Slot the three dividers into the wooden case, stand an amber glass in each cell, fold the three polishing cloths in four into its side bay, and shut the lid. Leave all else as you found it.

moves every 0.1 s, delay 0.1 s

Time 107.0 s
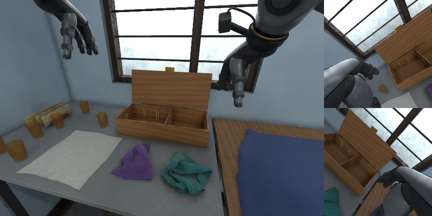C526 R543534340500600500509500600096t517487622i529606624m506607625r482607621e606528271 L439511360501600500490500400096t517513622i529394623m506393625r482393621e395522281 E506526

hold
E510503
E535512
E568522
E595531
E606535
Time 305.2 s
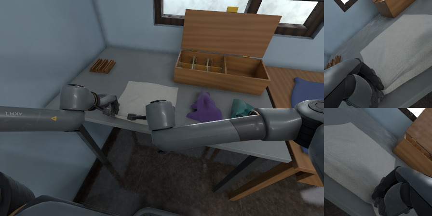C549 R499625335500600500523500597000t517549619i524557624m506552621r486543556e582566293 L444624349500600500477500403000t517456621i525441624m506445623r486457556e379533271 E512549

Ri499488496 Li499513496
hold
Rt503513494m500495498 Lt503482492m500509496
Rm500494498 Li499514495
Ri499487495
Rt503514493
Rm500495497
Rt499490504i500499500m500503503r500498510
Rt499493504i500496500m500501503 Lm500509496
R500499500t499494504m500500503
R500498500i500495500m500498502r500500503
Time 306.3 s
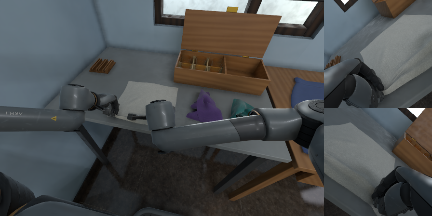C549 R499624335500600500523500597000t518546622i524556625m506551624r487540565e582566293 L444624349500600500477500403000t517457621i525441624m506446623r486457556e379533271 E512549

R500497501t499499502i499493500m500497501 Lt503481491i499514495m500509495
R500496501t499501501i499492499
R500497500t500502499i499494498m500497498
Rt501514494i499487495m500492495r500500498 Lt503480491
Rt502523489i499482493m500488493r500500497
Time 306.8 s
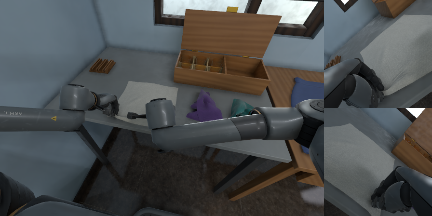C549 R499623335500600500523500597000t518545624i524555626m506548625r487540567e583566293 L444624349500600500477500403000t517457621i525442625m506446623r486457556e379533271 E512549

Rt499497500i500496498m500504500 L500500500
Rt499495501i500497499m500505501r500500499
Rt499495500i500498499m500505501r500500501
Rt501511495i499490497m500497498r500500501 Li499514495
Rt501516492i499488495m500494496r500500498
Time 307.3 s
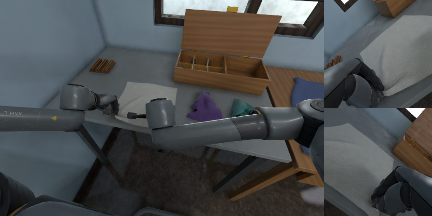C549 R499623335500600500523500597000t517544623i524555626m506550624r487540564e583566293 L444624348500600500477500403000t517456621i524442625m506446623r486457556e379533271 E512549

Ri499488495
R500500500501500500500t501511495i499492497m500497498 Lm500510495
R500498501504500499500t500496499i500505501m500508501r500500501
R501497501505500499500t499479501i501514500m500518503r500500504
Rt499475501i502517500m500523503
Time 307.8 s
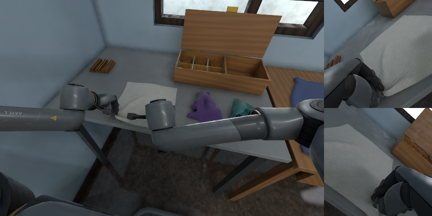C549 R499622335501600504523496597000t518545621i524557626m506552623r487540563e583565293 L444624349500600500477500403000t517457621i524442625m506446623r486457556e379533271 E512549

R500501500i501514500m500517501r500500503
R500504500t500490501i501507500
R500505500i500502499m500502499
R500505500i500500499
R500504501t500501500
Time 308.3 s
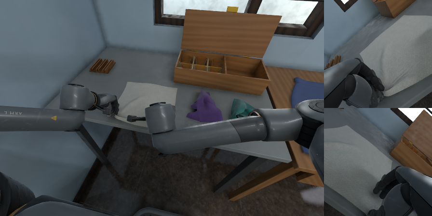C549 R499624335501600505523495597034t517521623i526572625m506572625r487540567e583566293 L444624349500600500477500403000t517457621i524442625m506446623r486457556e379533271 E512549

R500504501t500501500i500499500m500499500
R500503500
Ri500498500
Rt501504500i500496499m500497499r500500499
Rt501508499i500495499m500496499r500500497
